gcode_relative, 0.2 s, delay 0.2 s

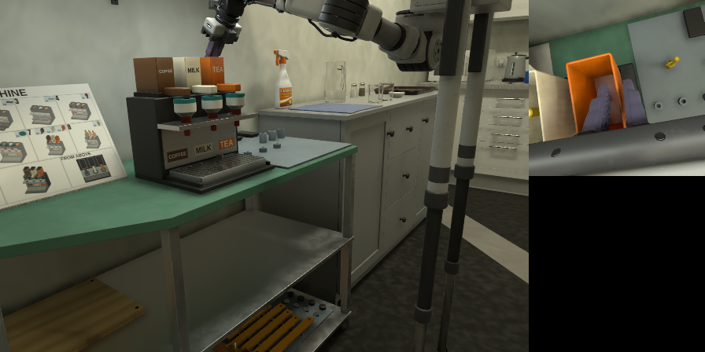R 769 289 1125, 56 -1 -83, -2 -100 1, 17. Base. Camera -124 1178 1103, 59 -76 -27, -79 -61 -3

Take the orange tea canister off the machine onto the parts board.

G91 G1 X0.0 Y0.1 Z-0.3 A0.0 B0.0 C0.0 S0.0
